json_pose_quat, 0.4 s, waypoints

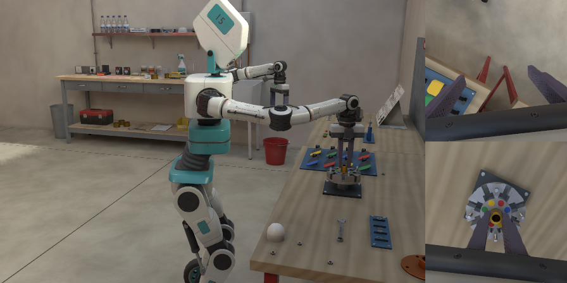R 603 -273 107, 1 0 -100, 100 -1 1, 25. L 408 401 189, 1 0 -100, -39 92 0, 128. Base. Camera 133 -1938 651, -4 96 -26, 100 4 -1
{"right": {"position": [0.603, -0.273, 0.107], "rotation": [0.002, 0.712, 0.703, 0.003], "gripper": 0.025}, "left": {"position": [0.408, 0.401, 0.189], "rotation": [0.003, -0.201, 0.980, 0.001], "gripper": 0.128}, "base": [0.000, 0.000, 0.000]}

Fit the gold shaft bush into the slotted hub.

{"right": {"position": [0.603, -0.274, 0.088], "rotation": [-0.001, 0.712, 0.703, -0.002], "gripper": 0.000}, "left": {"position": [0.410, 0.400, 0.188], "rotation": [0.002, -0.201, 0.980, 0.001]}}
